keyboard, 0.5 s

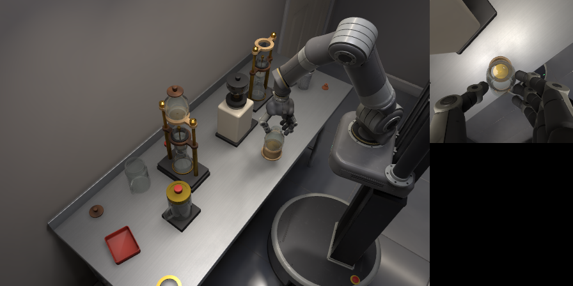R 278 1108 1017, 4 100 0, 99 -4 16, 52, tips 0 -39 176, 30 36 178, 0 36 178, -30 36 178. Base. Camera 2064, 1 77 64, 100 -1 0

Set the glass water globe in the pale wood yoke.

> f16 q1 x20 thumb 0 5 -1 index 0 -1 0 middle 0 -2 -1 ring 0 -2 0
